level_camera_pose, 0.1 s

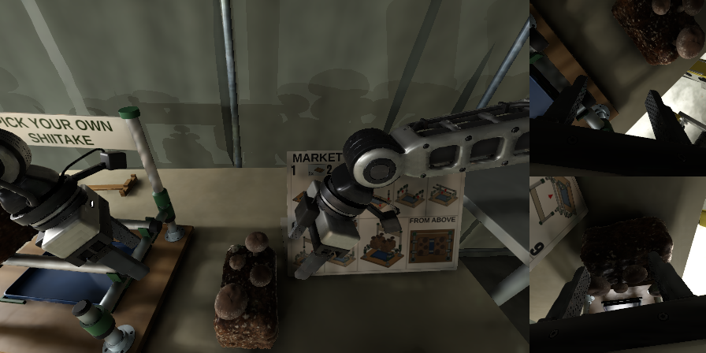R 62 344 235, -35 94 -1, 3 0 -100, 70. L -210 315 210, 38 92 8, 58 -16 -80, 70. Base. Camera 517, 0 60 80, 100 0 0
R515586309465594499503500400070 L447579302538592508558484420070 B500500500

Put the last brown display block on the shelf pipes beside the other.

R511591306460591501497500400069 L461581306539592504532491406070
